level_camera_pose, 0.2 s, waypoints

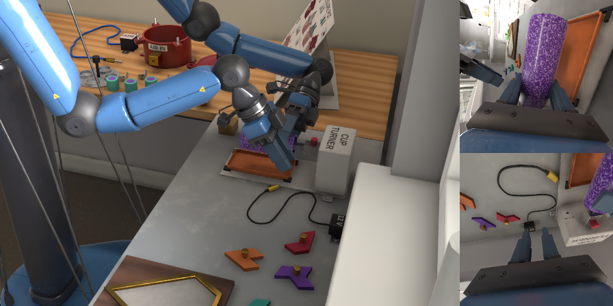R 117 688 975, 52 84 -16, 31 -1 95, 24. L 124 740 1110, -43 49 -75, 17 87 47, 55. Base. Camera 820, 0 57 82, 100 0 0
R529672494552584484531499595024 L531685528457549425517587547055 B500500500

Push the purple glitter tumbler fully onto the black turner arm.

L532685527458550424517587547045
